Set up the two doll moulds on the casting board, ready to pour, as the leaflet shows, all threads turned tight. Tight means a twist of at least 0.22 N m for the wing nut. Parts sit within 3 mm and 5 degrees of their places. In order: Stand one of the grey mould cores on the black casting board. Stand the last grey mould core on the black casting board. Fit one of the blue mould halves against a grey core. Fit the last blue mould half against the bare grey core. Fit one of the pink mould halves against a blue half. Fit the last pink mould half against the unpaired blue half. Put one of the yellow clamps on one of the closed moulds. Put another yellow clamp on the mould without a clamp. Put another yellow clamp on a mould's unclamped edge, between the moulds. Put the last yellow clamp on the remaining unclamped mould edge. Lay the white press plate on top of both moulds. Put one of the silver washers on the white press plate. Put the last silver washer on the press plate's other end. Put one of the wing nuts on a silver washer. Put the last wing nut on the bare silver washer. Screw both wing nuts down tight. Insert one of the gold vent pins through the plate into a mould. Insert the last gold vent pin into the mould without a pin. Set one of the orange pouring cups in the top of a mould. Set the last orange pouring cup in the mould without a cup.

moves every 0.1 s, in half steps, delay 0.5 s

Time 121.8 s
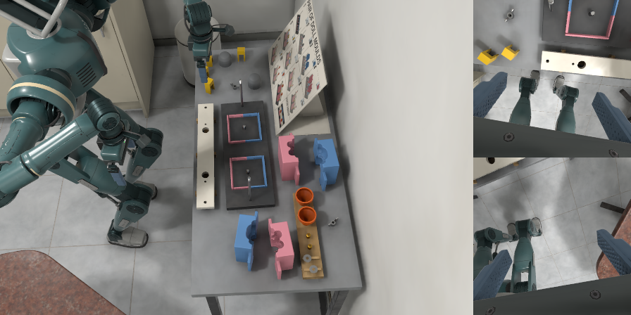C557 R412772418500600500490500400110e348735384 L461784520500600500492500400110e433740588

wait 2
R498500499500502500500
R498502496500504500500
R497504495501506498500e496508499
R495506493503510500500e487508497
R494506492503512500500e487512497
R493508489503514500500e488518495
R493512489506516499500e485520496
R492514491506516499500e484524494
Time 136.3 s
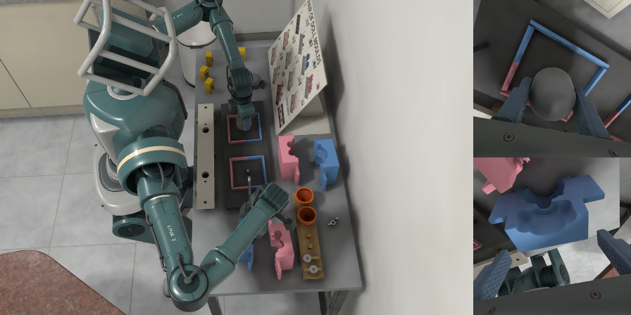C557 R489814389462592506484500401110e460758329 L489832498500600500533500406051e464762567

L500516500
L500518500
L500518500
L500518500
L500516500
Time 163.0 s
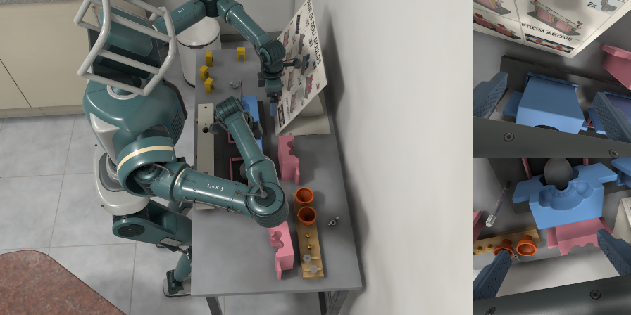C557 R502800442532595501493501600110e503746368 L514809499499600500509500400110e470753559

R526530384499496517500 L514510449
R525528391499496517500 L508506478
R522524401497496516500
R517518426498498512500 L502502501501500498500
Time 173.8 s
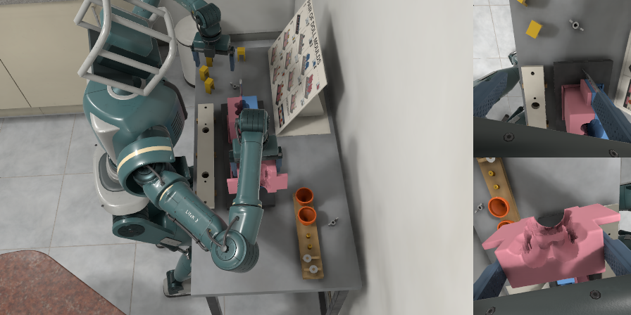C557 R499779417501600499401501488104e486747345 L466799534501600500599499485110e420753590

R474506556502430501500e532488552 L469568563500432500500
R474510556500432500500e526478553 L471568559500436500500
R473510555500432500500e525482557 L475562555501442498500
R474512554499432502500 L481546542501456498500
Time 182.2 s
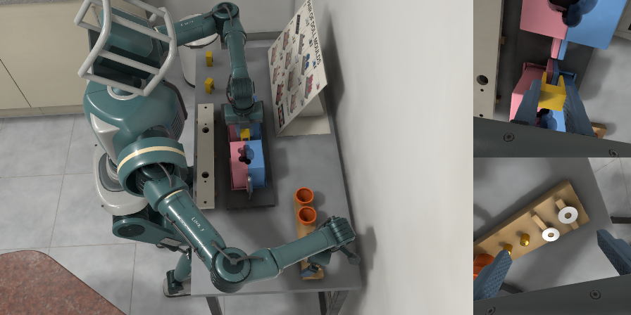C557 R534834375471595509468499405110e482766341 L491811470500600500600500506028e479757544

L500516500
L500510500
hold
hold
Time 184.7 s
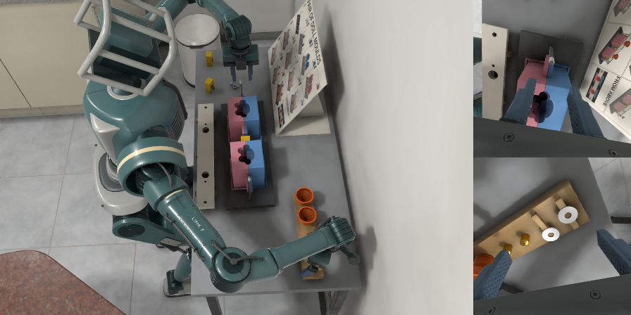C557 R534834375471595509468500405110e482766342 L489798524500600500600500503041e443754582

L499562611
L499566608
L497566607501502498500
L497564604
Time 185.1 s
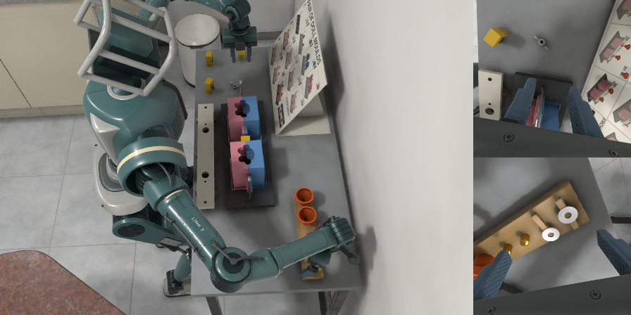C557 R534834375471595509468500405110e482766342 L489805550500600499600500502041e425758589

L497558594e487500503
L499544570500502500500e494498501
L500526544e500502500
L499512520e500502500
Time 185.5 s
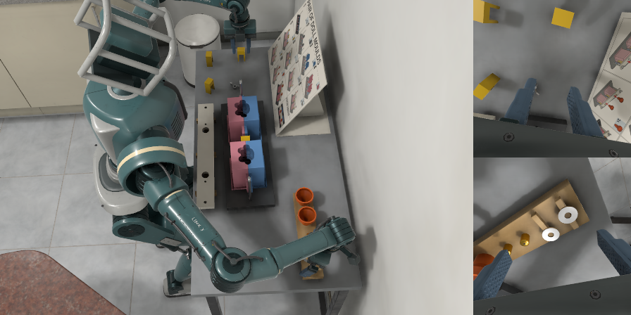C557 R534834375471595509468500405110e482766341 L488817570500600500600500500041e417760591

L501504506e500500500
Le500500500
hold
hold
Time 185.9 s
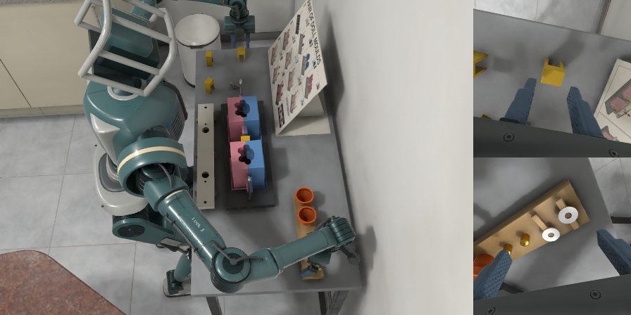C557 R534834375471595509468499405110e482766341 L488827587500600499600500499041e414761591

hold
L500508500
L500518500
L500530500
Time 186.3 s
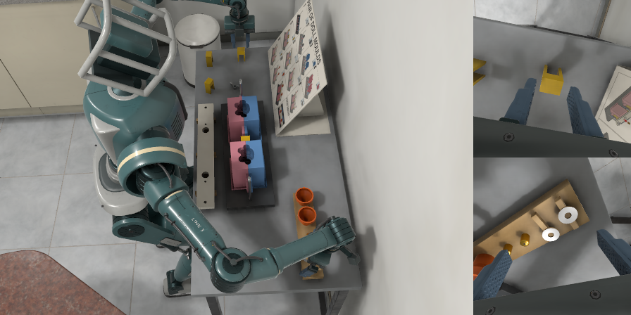C557 R534834375471595509468499405110e482766341 L488829589500600500600500499041e414761591

L500534500
L498532499
L500524500
L500514500
L500504500
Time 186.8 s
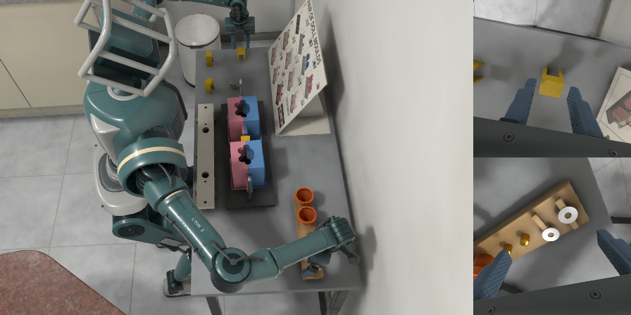C557 R534834375471595509468499405110e482766341 L488831589500600500600500499041e414762591

hold
hold
L500500500500500500460
hold
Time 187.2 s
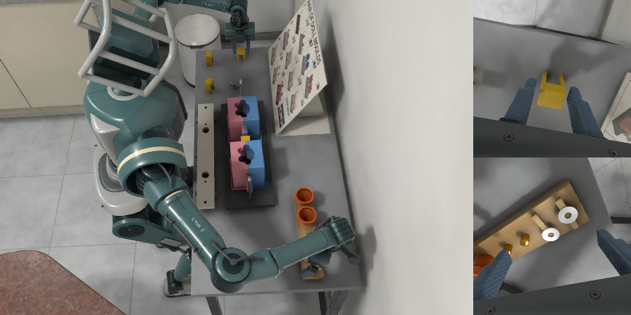C557 R534834375471595509468499405110e482766341 L488837589500600500600500499041e415763591

hold
hold
hold
hold
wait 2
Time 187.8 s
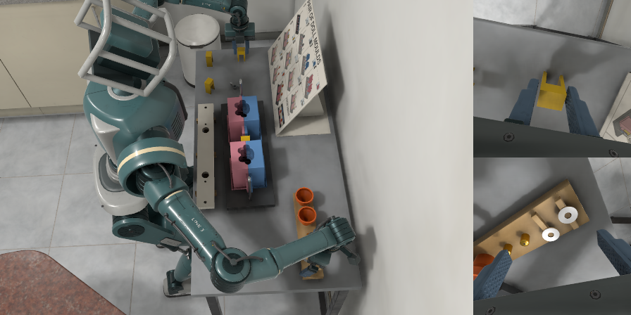C557 R534834375471595509468499405110e482766341 L487837589500600500600500499031e415764591

L501486493
L500470482
L501450454500498500500
L500436428
L501426408500498500500
L499424401500496500500
L500424396
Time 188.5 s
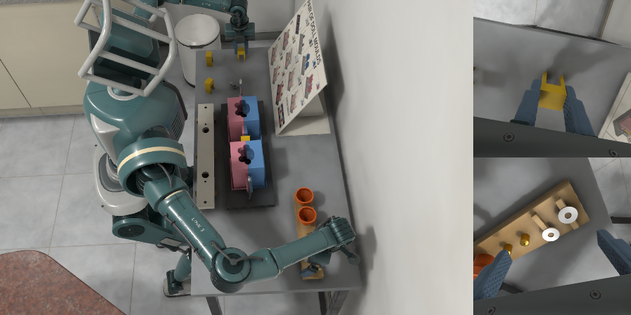C557 R534834375471595509468499405110e482766341 L487836588500600500600500499028e415763591

L502424398499496502500
L502426398
L502426398500496500500
L500424396e564470483
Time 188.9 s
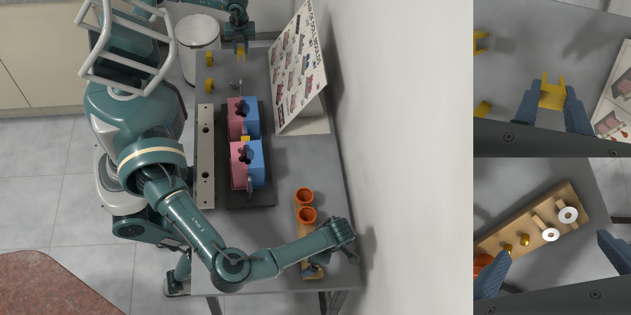C557 R534834375471595509468499405110e482766341 L488824575500600500600500500028e415761591

L499424398499496502500
L499424398499496502500
L500432399
L501458405500498500500
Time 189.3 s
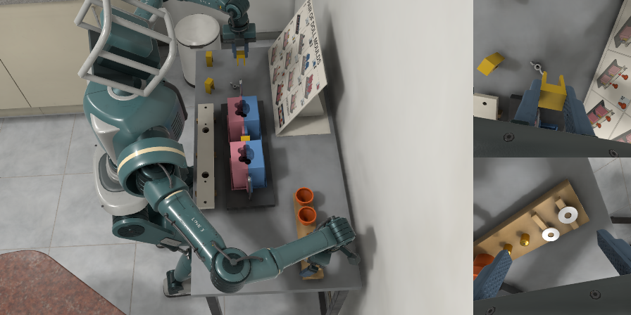C557 R534834375471595509468499405110e482766341 L488808554500600500600500502028e423758590

L501496418
L500550450497498500500e531512481
L500586482e506532499
L500582500
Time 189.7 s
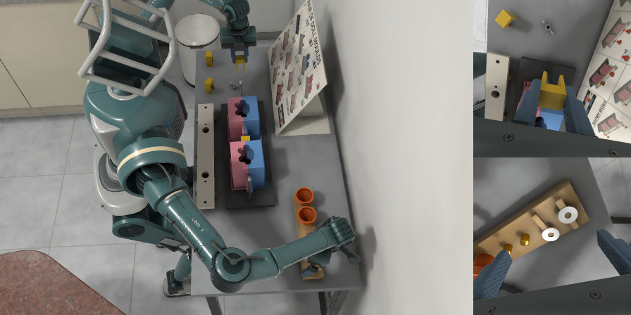C557 R534834375471595509468499405110e482766341 L488792532500600500600500505028e437752585

L502554501
L500526500
hold
hold
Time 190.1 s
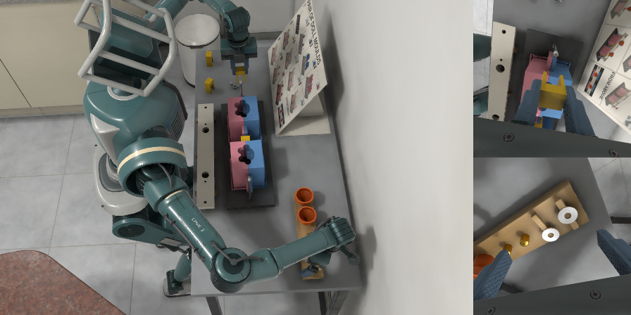C557 R534835375471595509468499405110e482766341 L488790516500600501600500506028e450749578

hold
L502506501
L502512501
L500524500
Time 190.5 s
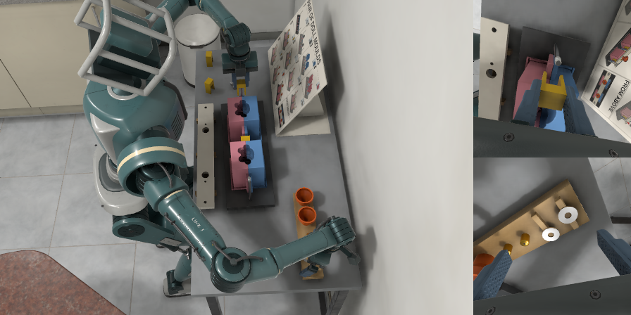C557 R534834375471595509468499405110e482766341 L488803515500600500600500507028e449755579

L500530500
L500530500
L500526500
L500524500501500498500
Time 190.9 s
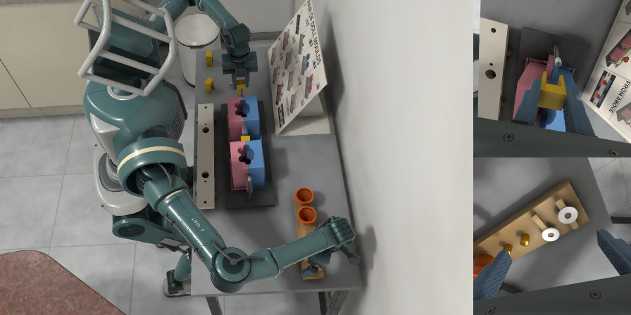C557 R534834375471595509468499405110e482766341 L488804516500600500600500507028e449755579

L500526500
L500530500
L500534500
L500532500
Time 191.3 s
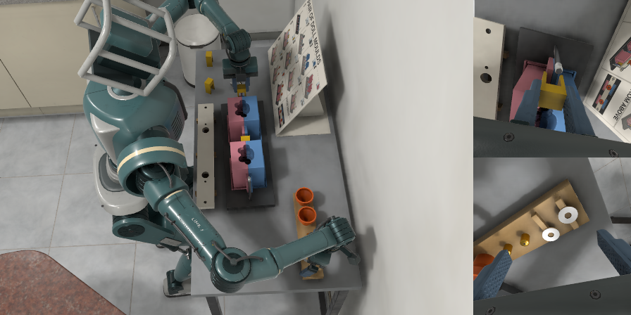C557 R534834375471595509468499405110e482766341 L488810516500600500600500507028e449758579

L500524500
L500516500
L500510500
hold
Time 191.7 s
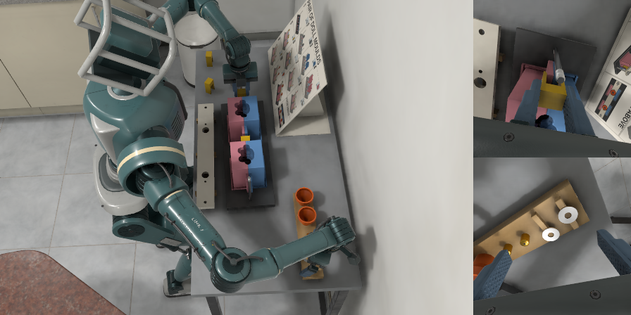C557 R534834375471595509468499405110e482766341 L488815516500600500600500507028e449760579

hold
L500504500502500501513
hold
L500500500500500500500
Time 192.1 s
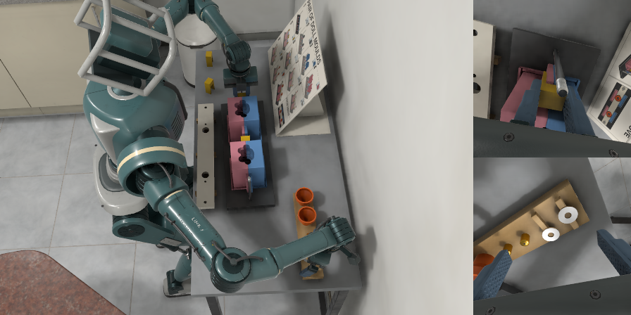C557 R534834375471595509468499405110e482766341 L488820516501600500600499507028e449763579

L500494500
L500482500
L500468500
L500436500
Re500498500 L499406502500498500500e500452500
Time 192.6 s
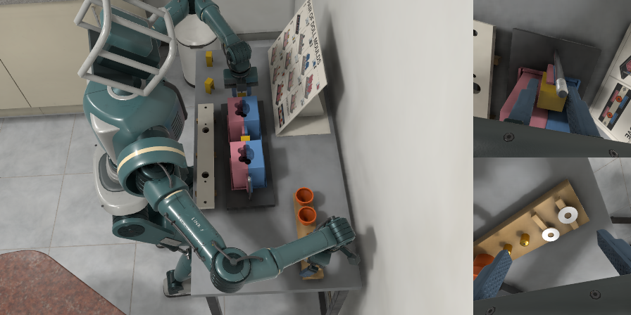C557 R534835375471595509468499405110e482766341 L488820516500600501600500507040e449763579

L487394513502488501500e489446507
L473406530505474504500e474450512
L452450551506454508500e453478526
L437500567507440511500e429500535
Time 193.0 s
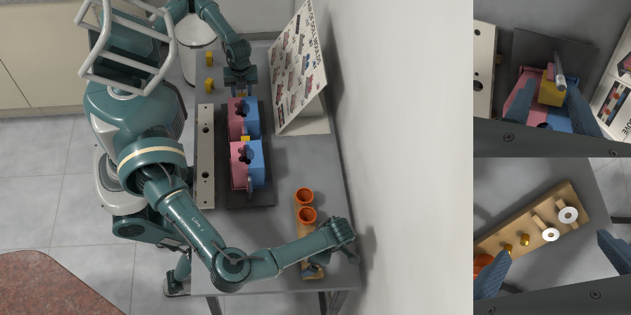C557 R534834375471595509468499405110e482766341 L488817516500600500600500506041e449762579

L430544575510436510500
L430572575512436510500
L437586570514440509500
L441592565512444507500
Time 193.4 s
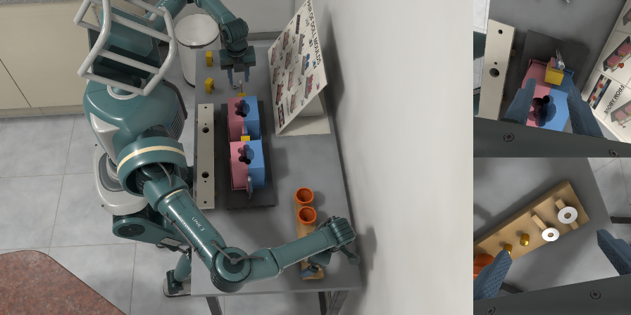C557 R534834375471595509468499405110e482766342 L486797518499600501599500515041e446752580

L444594558513450506500
L452588551512456505500
L467566537509468502500
L478542523506480502500
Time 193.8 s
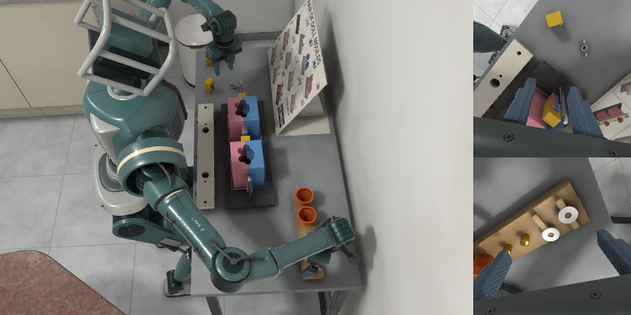C557 R534834375471595509468499405110e482766342 L472803533491599506582504557041e430754588

L490520510
hold
L500500500500500500500
hold
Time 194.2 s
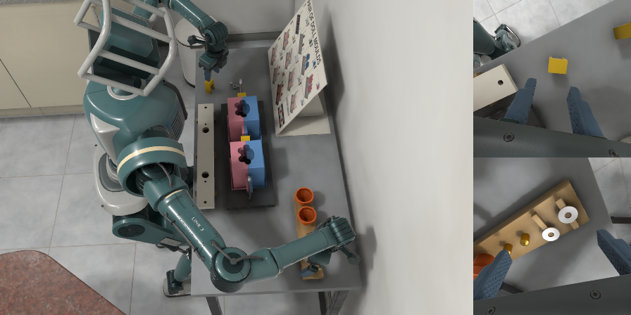C557 R534834375471595509468500405110e482766341 L460822545484598509556501583041e415761591

hold
L501508498
L501518498
L500530500
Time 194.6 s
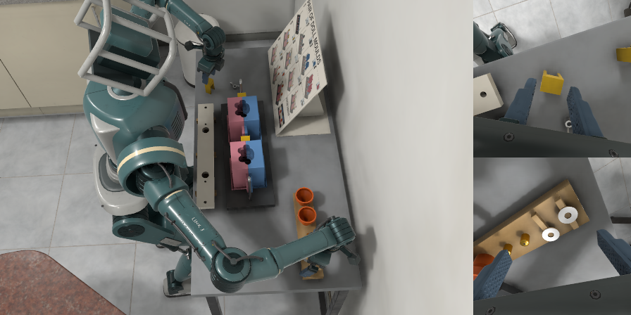C557 R534834375471595509468499405110e482766341 L457828548481598510548500588041e412762591

L502536501
L500534500
L500526500
hold
L500504500
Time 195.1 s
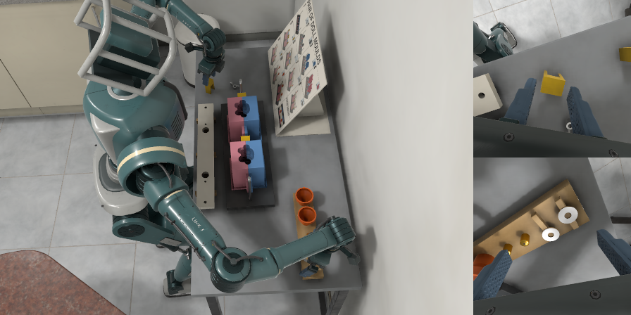C557 R534834375471595509468499405110e482766341 L458831548482598510548500588041e413762591

hold
hold
L500500500500500500460
hold
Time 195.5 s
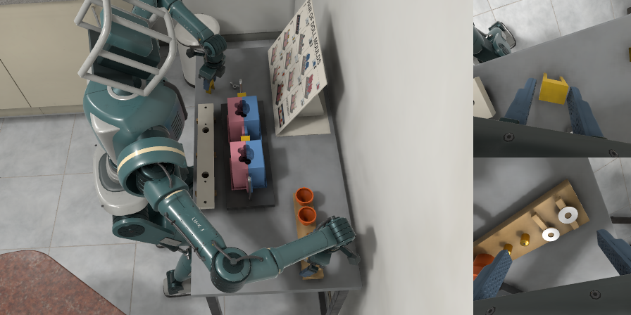C557 R534834375471595509468499405110e482766341 L458837548481598510548500588041e414764591

hold
hold
hold
hold
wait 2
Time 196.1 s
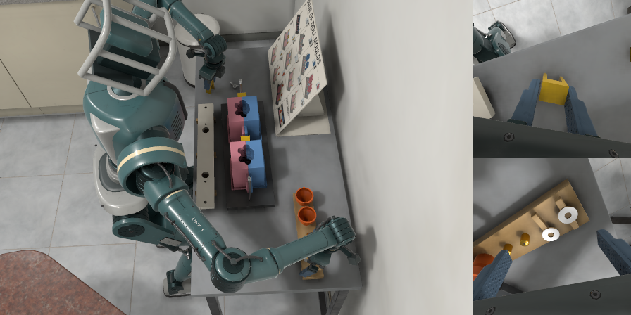C557 R534834375471595509468499405110e482766341 L458837548482598510548500588029e414764591

L500482500
L500460500
L501426498
L504400493500502500500
L517392467500514500500e534470500
Re500500500 L531402437500526500500e579468490
L541418412498538499500e617472475
